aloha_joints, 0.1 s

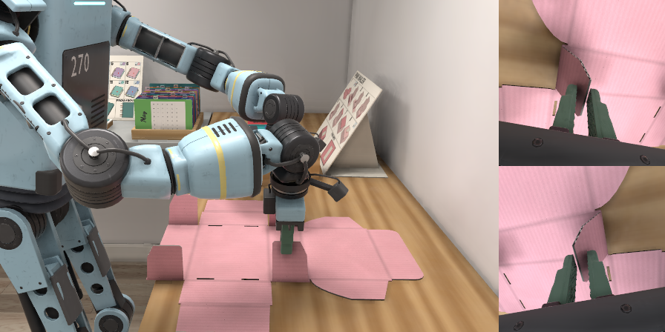R joints 51 26 -40 72 57 -92 22, 519 -227 69, -2 23 -97, 5 -97 -23, 15. L joints 72 4 -82 58 74 -71 55, 508 -32 69, 1 -23 -97, 4 -97 23, 15. Torso joints 519. Base. Camera 504 -1066 494, -6 95 -31, 100 7 1
[1.264, 0.070, -1.436, 1.020, 1.288, -1.242, 0.962, 0.14, 0.897, 0.461, -0.701, 1.254, 0.992, -1.605, 0.390, 0.14, 0.519, 0.000, 0.000, 0.000]

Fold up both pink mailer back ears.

[1.223, 0.086, -1.410, 1.009, 1.343, -1.128, 0.895, 0.13, 0.865, 0.443, -0.647, 1.206, 1.072, -1.553, 0.328, 0.14, 0.519, 0.000, 0.000, 0.000]
